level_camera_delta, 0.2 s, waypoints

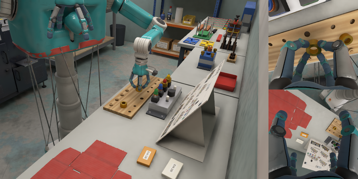R -182 193 676, 0 100 0, 68 0 73, 126, tips 0 -73 123, 72 0 123, 0 72 123, -72 0 123. L 56 540 969, 0 100 -1, 4 -1 -100, 27, tips 0 22 123, 20 0 123, 0 -19 123, -21 0 123. Base. Camera 1434, 3 50 87, 100 -6 0

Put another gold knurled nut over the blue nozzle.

R500500500 L525475499500443500485t500486494i480500490m500519491r519500491 B501500500
